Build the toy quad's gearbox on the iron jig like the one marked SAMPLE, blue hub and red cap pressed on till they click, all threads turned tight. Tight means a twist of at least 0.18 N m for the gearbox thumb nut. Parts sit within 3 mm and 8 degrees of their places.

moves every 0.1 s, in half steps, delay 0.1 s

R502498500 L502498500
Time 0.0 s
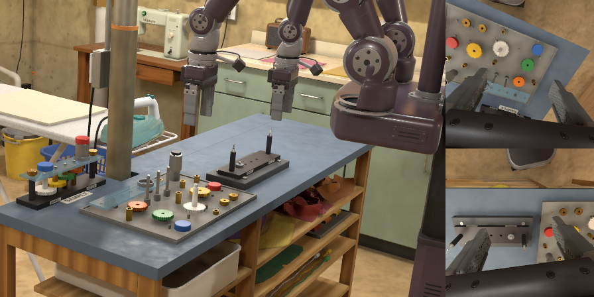C517 R546624745499600500466500406094e570501742 L491614678501600500466500406094e533504664

B501503504
B505511516
B510521530
B514530544
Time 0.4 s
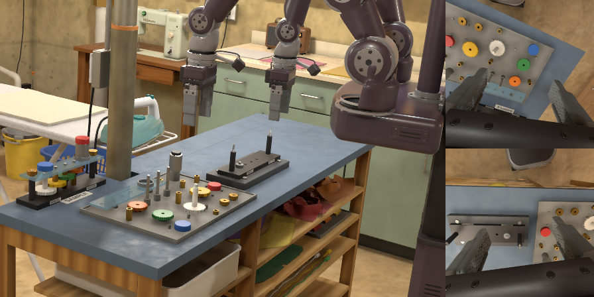C517 R542623742499600499469499405094e567501739 L489614673500600499470499405094e532504660

B517538555
B519544563
B521547568
B521548570
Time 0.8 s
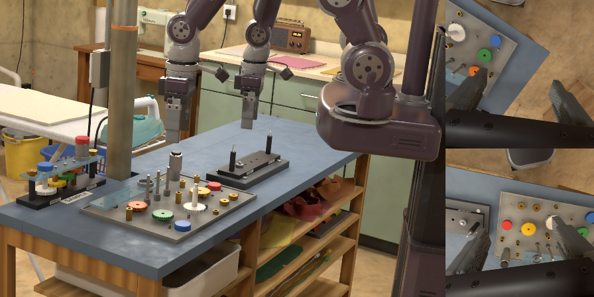C517 R519624713499600500487500401094e547501718 L480614636501600500487500401094e526504635

B519546567
R506498500 B518542561
B516535551
B512527539
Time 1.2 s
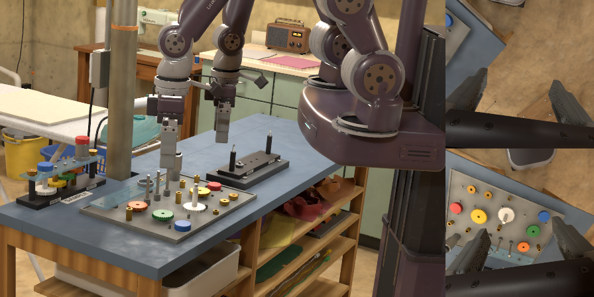C517 R502623678499600500506500400094e528500688 L479614594501600501507500400094e524504602

B508517525
B503507511
hold
hold
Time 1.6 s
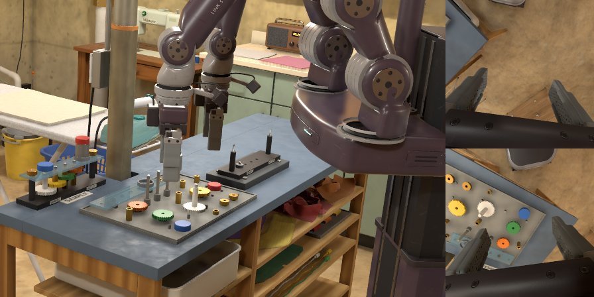C517 R498624666499600500513500401094e522500675 L480614581501600501513500401094e525504588

hold
hold
hold
hold
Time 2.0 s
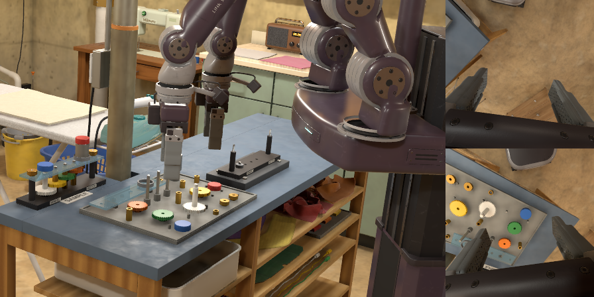C517 R498624667499600500513500401094e522501675 L480614582501600500513500401094e525504588

hold
hold
hold
R503488516500510500500
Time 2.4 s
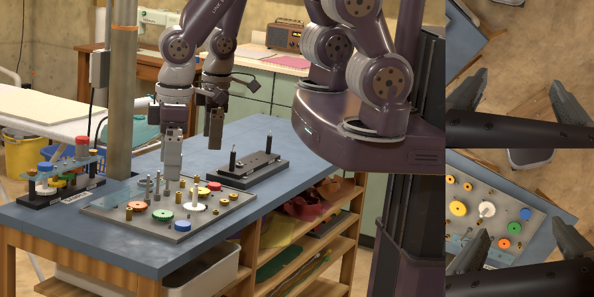C517 R499623667499600500513500401094e522501675 L480614582501600500513500401094e525504588

R502478532500522498500
R501474542500528498500
R503472548502530500500
R503470550502530500500
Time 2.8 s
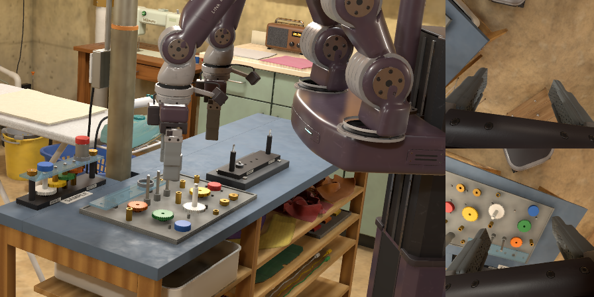C517 R498619674500600499496499400094e524498679 L480614582501600500513500401094e525504588

R503468548502532500500
R503468548502532500500
R503470546502530500500
R504476538500526500500
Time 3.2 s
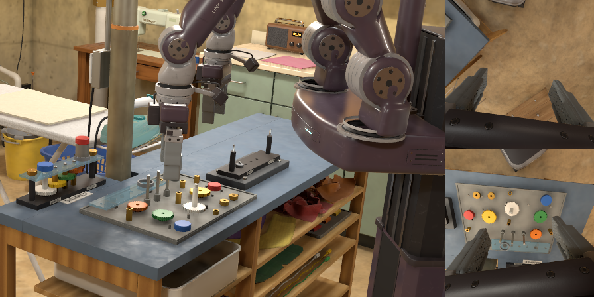C517 R499612685500600500472500404094e530493686 L480614582501600500513500401094e525504588

R502482530500520500500
R501490518502510500500
R502496506
hold
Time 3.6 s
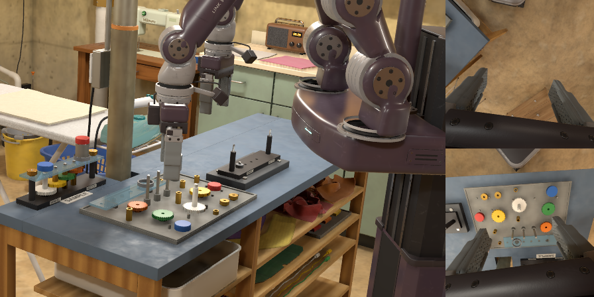C517 R499609690499600500461499408094e534492690 L480614582501600500513500401094e525504588

hold
hold
hold
R504496500
hold
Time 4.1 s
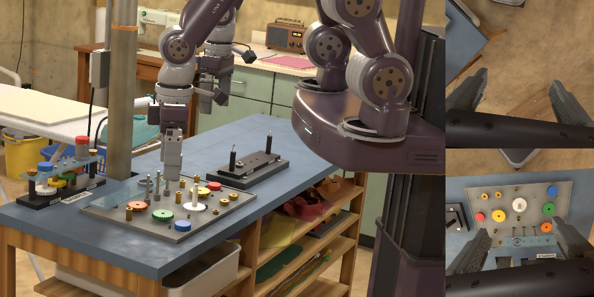C517 R499609690500600500461500408094e534492690 L480614582501600500513500401094e525504588

hold
hold
R493512508500516500500
R485524517500532498460
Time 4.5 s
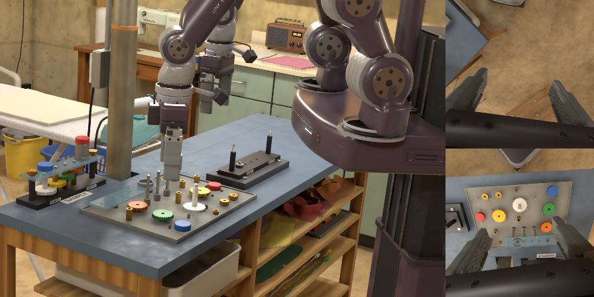C517 R499609691500600500459500409094e534491690 L480614582501600500513500401094e525504588

R483530519500536498460
R483530519500536500460
R483528521502538502461
R483528519502536502500
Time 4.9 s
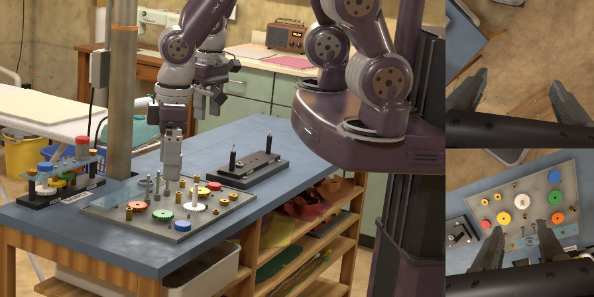C517 R494616695501600500435500424034e526496692 L480614582501600500513500401094e525504588

R483528519500536502500
R481528519500536500500
R481528519502536500500
R483528519502536502500
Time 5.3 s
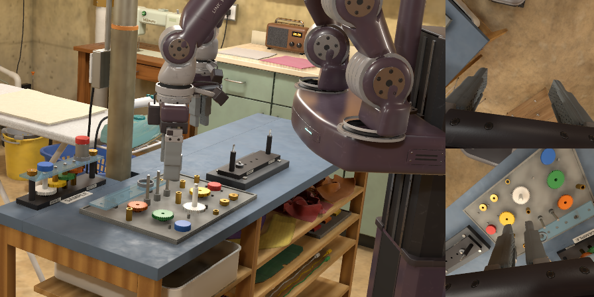C517 R490623699501600500416501445019e518501695 L480614582501600500513500401094e525504588

R483528519500538502500
R481528519500538502500
R483528519502536500500
R483528519502536500500
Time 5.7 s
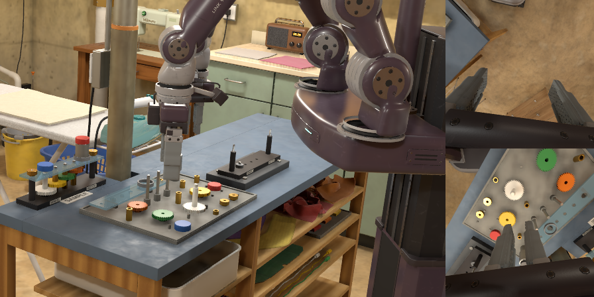C517 R485630704501600500404500472019e512507698 L480614582501600500513500401094e525504588

R481528519502536502500
R481528519500536502500
R483528519500536500500
R483528519502536500500
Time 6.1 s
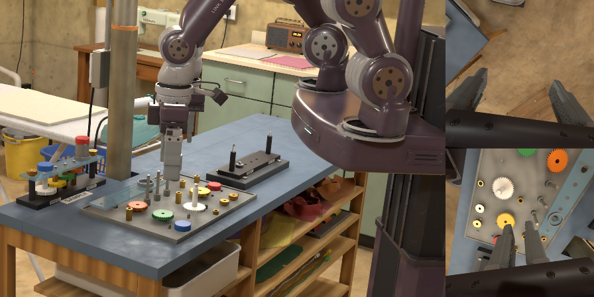C517 R480637708501600499400501500019e506514702 L480614582501600500513500401094e525504588

R481528519502536502500
R481528519500536502500
R483528519500536500500
R483528519502536500500
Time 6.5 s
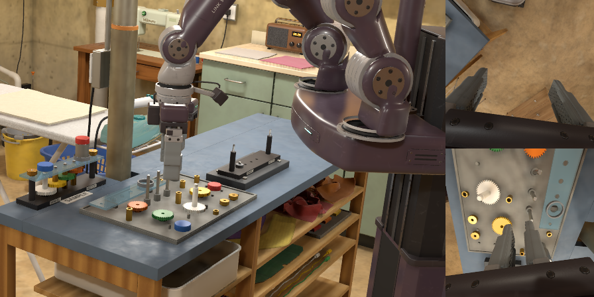C517 R476644712501600499404501528019e501521705 L480614582501600500513500401094e525504588

R483526519502536502500
R485522515500530502500
R493512508500518502500
hold
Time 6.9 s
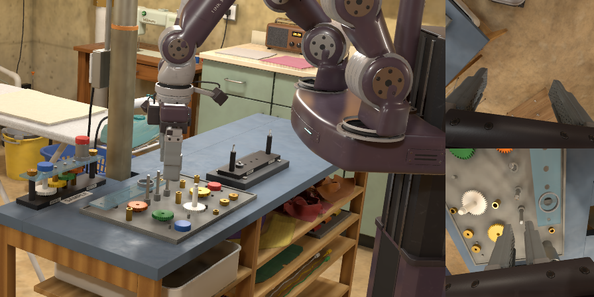C517 R472649716501600499414501550019e498527708 L480614582501600500513500401094e525504588

hold
hold
hold
hold
R500498500
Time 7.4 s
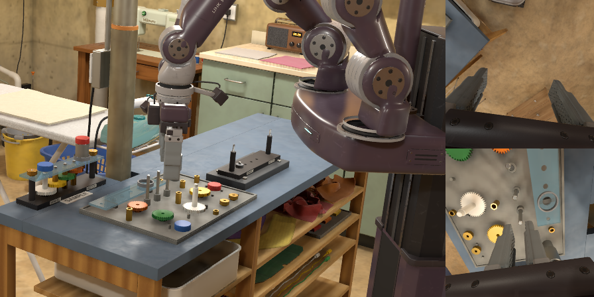C517 R472649716500600499414500551019e498528709 L480614582501600500513500401094e525504588

hold
R502498498
hold
hold
hold
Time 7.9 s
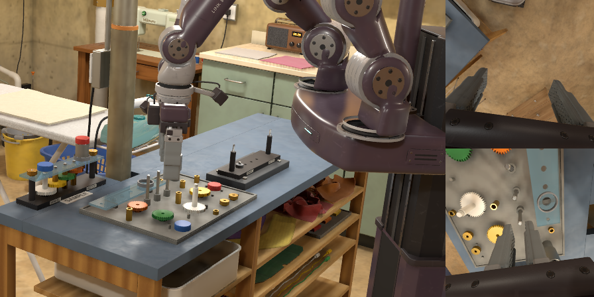C517 R472649716500600499414500551019e498528709 L480614582501600500513500401094e525504588

R502518500
R504538502
R502548502
R502550500
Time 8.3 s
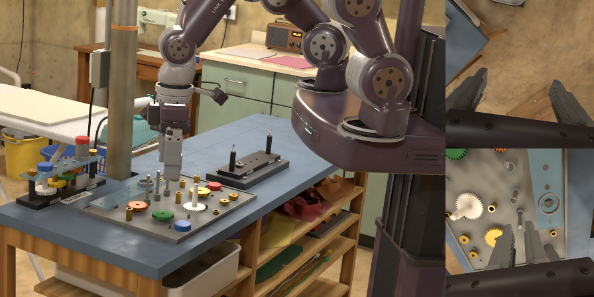C517 R472655716500600499414500551019e496531709 L480614582501600500513500401094e525504588

R504540498
R502524498
R504510498
R502500500
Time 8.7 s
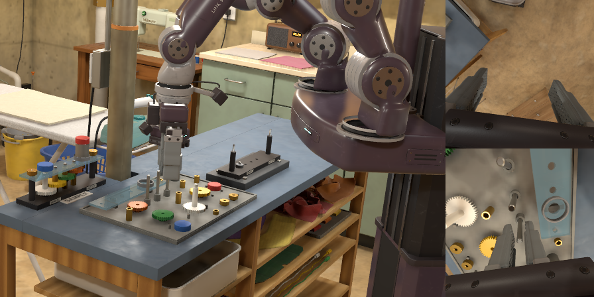C517 R472663716500600499414501551019e493539710 L480614582501600500513500401094e525504588

R502498500
R500498500500500500481
hold
hold
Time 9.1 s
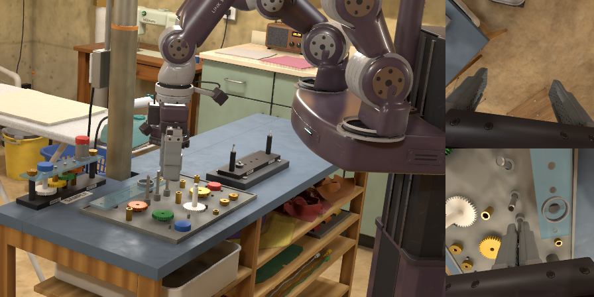C517 R472663717500600499414500551007e493540710 L480614582501600500513500401094e525504588

hold
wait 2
R502476500502500500500
R504450502
R513432511
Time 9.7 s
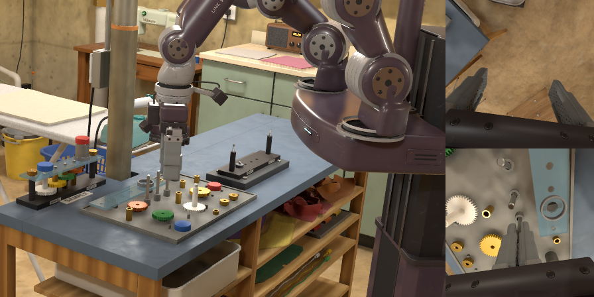C517 R472660717500600500414500551007e494538710 L480614582501600500513500401094e525504588

R526428526
R545450549
R562476570
R569488581
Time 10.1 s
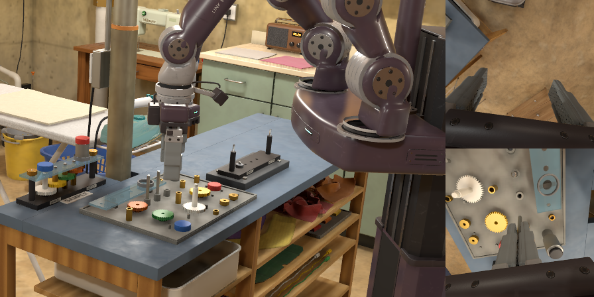C517 R479648725499600500414499551007e501526713 L480614582501600500513500401094e525504588

R571492581
R571492579
R571492579
R571490581
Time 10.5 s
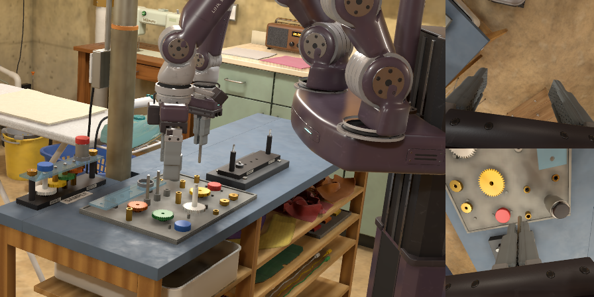C517 R494646743500600500414500551007e511523727 L480614582501600500513500401094e525504588

R571490581
R571492581
R571492579
R569492579
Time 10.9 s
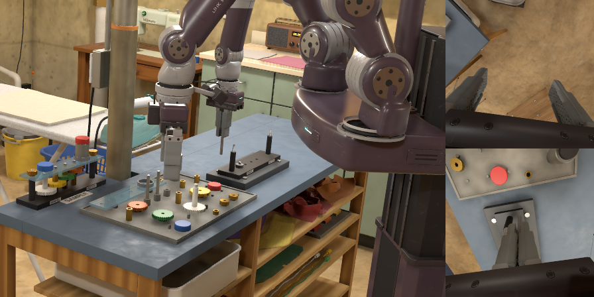C517 R509645761500600500414500551007e523522739 L480614582501600500513500401094e525504588

R569492579
R571492581
R571492579
R565494574500498500500
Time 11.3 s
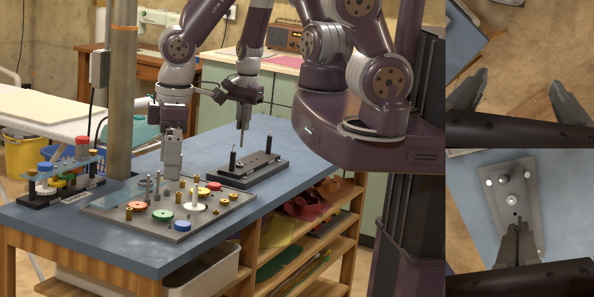C517 R524643779500600500414500551007e535523749 L480614582501600500513500401094e525504588

R558498564
R539514541
R519524517
R506518504
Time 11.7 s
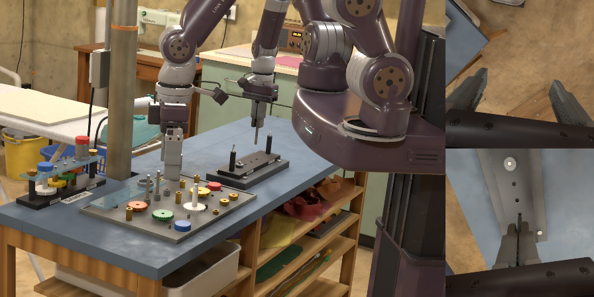C517 R534645791500600500414500550007e544527755 L480614582501600500513500401094e525504588

hold
R502498498
hold
hold
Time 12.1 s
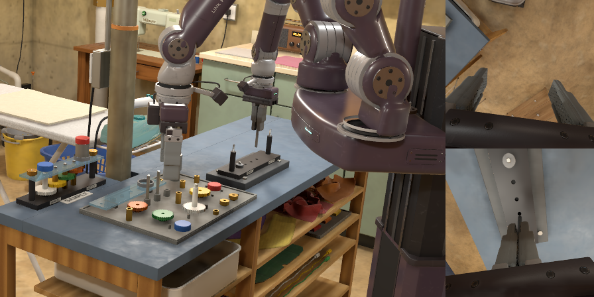C517 R534647791500600500414500550007e544530756 L480614582501600500513500401094e525504588

hold
R508526505
R513548509
R510534507
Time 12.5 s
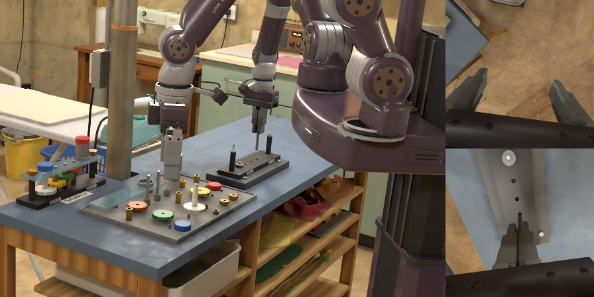C517 R535651792500600500414501550007e544532757 L480614582501600500513500401094e525504588

R504510502
hold
hold
hold
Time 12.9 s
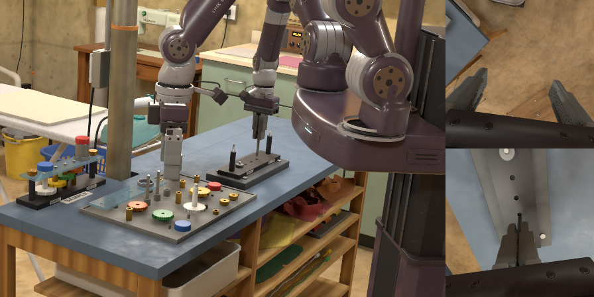C517 R536654793500600500414500550007e544536759 L480614582501600500513500401094e525504588

hold
R502498498
R502500496
R500504496
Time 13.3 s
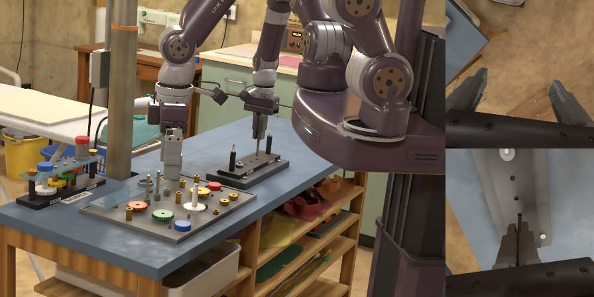C517 R536654792500600500414500550007e544536759 L480614582501600500513500401094e525504588

R500506496
R502506498
R502508498
R502508498
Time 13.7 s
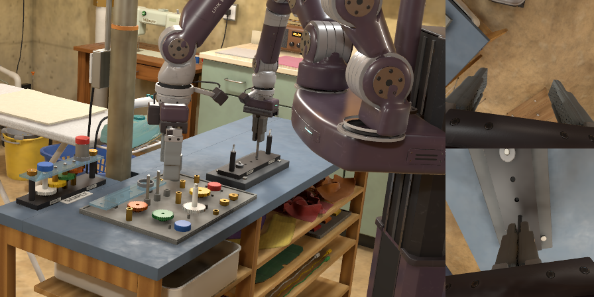C517 R536656792500600500414500550007e544537759 L480614582501600500513500401094e525504588

R502508500
R502506500
R502506498
R502508496
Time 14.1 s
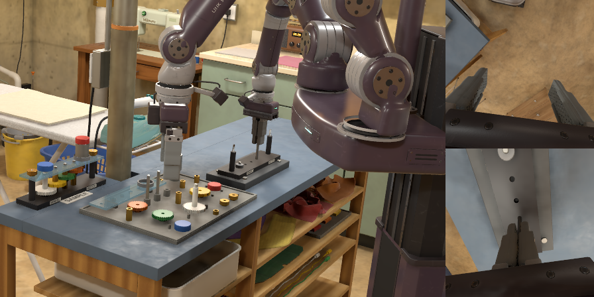C517 R536658792500600500414500550007e544539760 L480614582501600500513500401094e525504588

R502508498
R502508498
R502508498
R502498498
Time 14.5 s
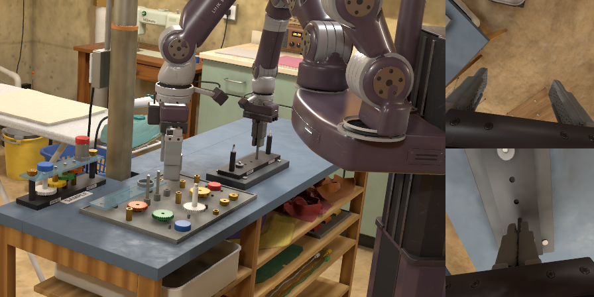C517 R536660792500600500414500550007e544541761 L480614582501600500513500401094e525504588

hold
hold
hold
hold
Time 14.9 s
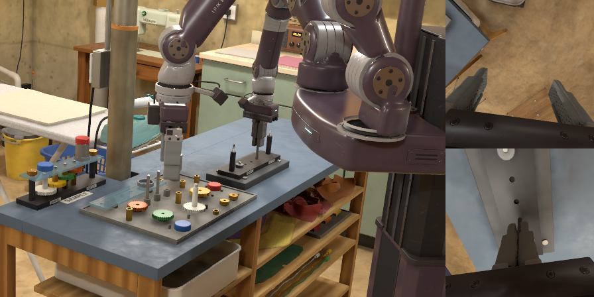C517 R536660792500600500414500550007e544540760 L480614583501600500513500401094e525504588

hold
R502498498500500500513
hold
hold
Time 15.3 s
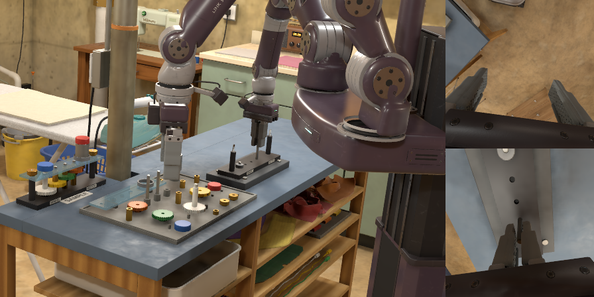C517 R536660792500600500414500550020e544540760 L480614582501600500513500401094e525504588

hold
R500496498
R500480498
R502458498
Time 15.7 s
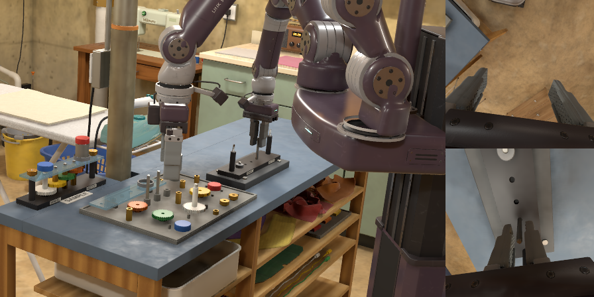C517 R536659792500600500414500550020e544540760 L480614582501600500513500401094e525504588

R495438488
R484428475
R465448454
R446480430
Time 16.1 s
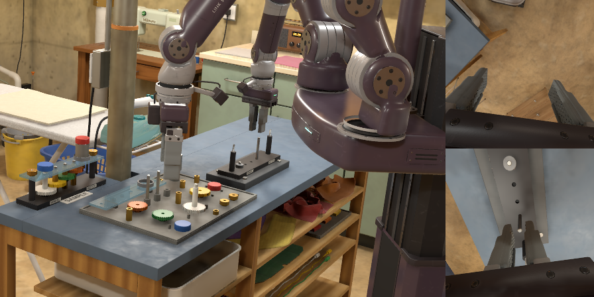C517 R533646789500600501414500550020e543530756 L480614582501600500513500401094e525504588

R437498420
R435502418
R435504418500502502500
R437502416
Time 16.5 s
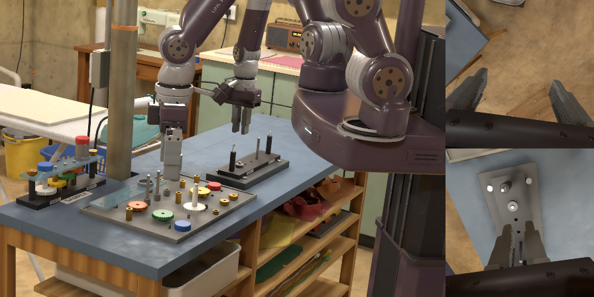C517 R519646771500600501414500551020e533524748 L480614582501600500513500401094e525504588

R437502416
R435504416
R435504416
R435504416
